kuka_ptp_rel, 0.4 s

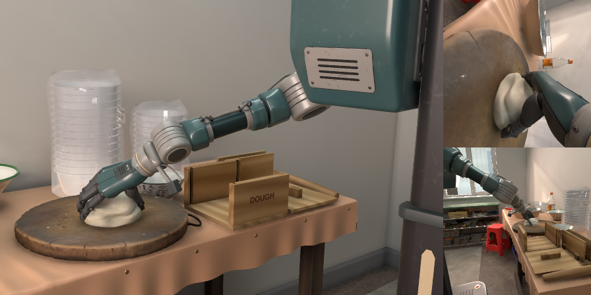R joints 56 20 -89 80 19 -38 8, 612 65 50, 53 -20 -83, 37 93 1, 96, tips 14 -21 118, 20 110 121, 3 108 124, -13 106 122, -28 103 103. Torso joints 697. Base. Camera -353 757 446, 66 -72 -21, -73 -68 2

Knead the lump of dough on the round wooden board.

PTP_REL {A1 -1.95, A2 -0.09, A3 3.22, A4 0.13, A5 -1.22, A6 -1.46, A7 4.29}
GRIP(42.8)
SET_thumb({thumb_x -0.6, thumb_y 28.2, thumb_z -0.1})
SET_index({index_x -0.5, index_y -16.5, index_z 1.9})
SET_middle({middle_x 0.5, middle_y -14.7, middle_z -0.1})
SET_ring({ring_x -0.1, ring_y -12.8, ring_z 0.0})
SET_little({little_x 1.0, little_y -8.5, little_z 4.2})
SET_base({forward 0.0, left -0.1, turn_left -0.05})
